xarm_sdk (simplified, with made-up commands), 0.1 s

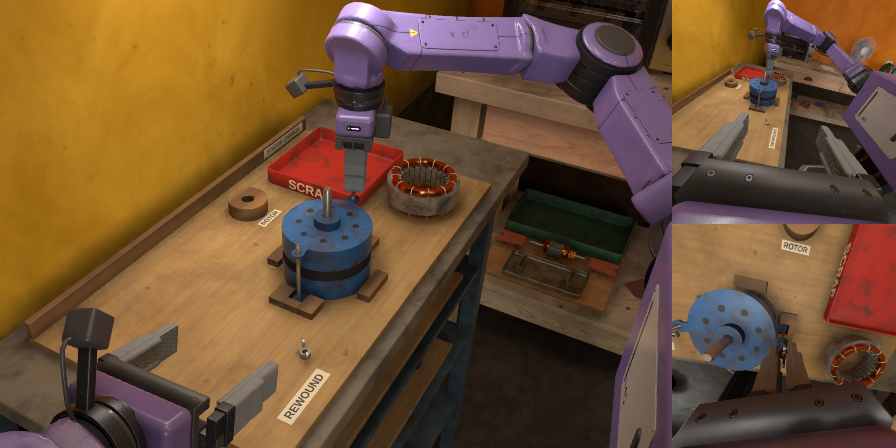R 521 -304 131, 0 0 -100, 22 -98 0, 13. L 490 159 221, -11 -95 -28, -99 11 3, 94. Camera 243 531 682, 28 -76 -58, -93 -36 2
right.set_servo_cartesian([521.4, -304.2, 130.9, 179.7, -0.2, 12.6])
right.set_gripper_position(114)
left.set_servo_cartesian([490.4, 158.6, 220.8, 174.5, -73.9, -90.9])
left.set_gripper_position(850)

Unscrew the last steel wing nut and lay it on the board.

right.set_servo_cartesian([489.5, -321.5, 123.8, 179.7, -0.2, 16.6])
right.set_gripper_position(4)
left.set_servo_cartesian([489.7, 158.6, 221.1, 174.6, -73.9, -91.1])
